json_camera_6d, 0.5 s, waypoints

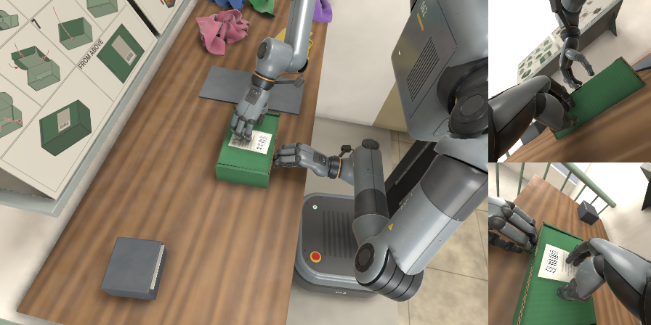R 26 -98 932, 0 52 86, -59 69 -42, 53, tips 17 14 124, 27 80 125, 6 87 126, -16 80 121. L 109 -6 931, -76 21 61, 61 54 58, 14, tips 17 -31 124, 25 -62 124, 6 -61 124, -14 -62 121. Base. Camera 808, 2 -56 -83
{"right": {"position": [0.026, -0.098, 0.932], "rotation": [0.806, 0.508, -0.304, -0.592, 0.688, -0.420], "gripper": 0.053, "thumb": [0.017, 0.014, 0.124], "index": [0.027, 0.080, 0.125], "middle": [0.006, 0.087, 0.126], "ring": [-0.016, 0.080, 0.121]}, "left": {"position": [0.109, -0.006, 0.931], "rotation": [0.211, -0.813, 0.542, 0.610, 0.543, 0.577], "gripper": 0.014, "thumb": [0.017, -0.031, 0.124], "index": [0.025, -0.062, 0.124], "middle": [0.006, -0.061, 0.124], "ring": [-0.014, -0.062, 0.121]}, "base": [0.000, 0.000, 0.000]}

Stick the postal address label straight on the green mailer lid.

{"right": {"position": [0.056, -0.090, 0.937], "rotation": [0.809, 0.496, -0.315, -0.587, 0.705, -0.397], "gripper": 0.049, "thumb": [0.017, 0.014, 0.124], "index": [0.027, 0.080, 0.125], "middle": [0.006, 0.080, 0.126], "ring": [-0.016, 0.080, 0.121]}, "left": {"position": [0.108, -0.006, 0.931], "rotation": [0.211, -0.813, 0.542, 0.611, 0.543, 0.577], "gripper": 0.014, "thumb": [0.017, -0.031, 0.124], "index": [0.025, -0.061, 0.124], "middle": [0.006, -0.063, 0.125], "ring": [-0.014, -0.062, 0.121]}, "base": [0.000, 0.000, 0.000]}
